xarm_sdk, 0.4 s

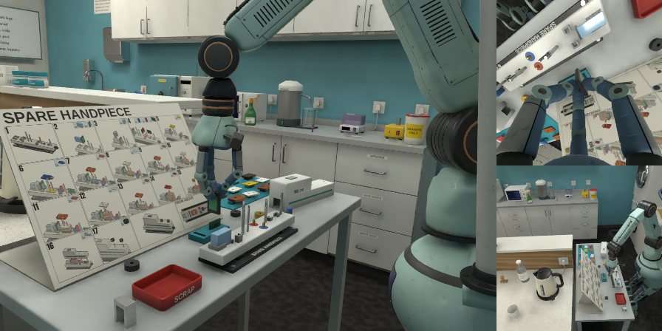R 376 221 110, 1 0 -100, 87 50 1, 3, tips 0 -8 146, 11 7 147, -6 2 146. Base. Camera -75 800 327, 53 -82 -22, -83 -55 4
arm.set_servo_cartesian([375.7, 221.1, 110.4, 179.7, 0.4, 119.7])
arm.set_gripper_position(17)
arm.move_thumb(0.0, -8.3, 145.9)
arm.move_index(11.3, 6.7, 146.8)
arm.move_middle(-6.3, 2.3, 145.7)
base.move(0.0, 0.0, 0.0)

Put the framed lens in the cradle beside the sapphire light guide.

arm.set_servo_cartesian([333.3, 231.3, 105.6, 179.9, -0.2, 120.0])
arm.set_gripper_position(0)
arm.move_thumb(0.0, -1.0, 142.3)
arm.move_index(-0.8, -1.1, 139.8)
arm.move_middle(3.7, -0.7, 140.7)
